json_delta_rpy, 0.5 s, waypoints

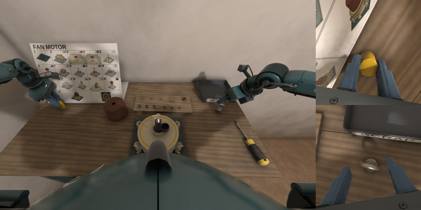R 490 -318 91, 38 13 -91, 34 -94 1, 56. L 518 514 40, 3 -16 -99, -96 -28 2, 26. Base. Head 0 49. Camera 108 0 491, 66 0 -75, 0 -100 0

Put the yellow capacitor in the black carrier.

{"right": {"position": {"x": -0.5, "y": 0.0, "z": 0.1}, "rotation": {"roll": 0.3, "pitch": 0.2, "yaw": -0.3}}, "left": {"position": {"x": -1.0, "y": -2.0, "z": 15.0}, "rotation": {"roll": -0.2, "pitch": -0.5, "yaw": 0.0}, "grip": 0.00}, "base": {"forward": -0.5, "left": -0.2, "turn_left": 0.0}}
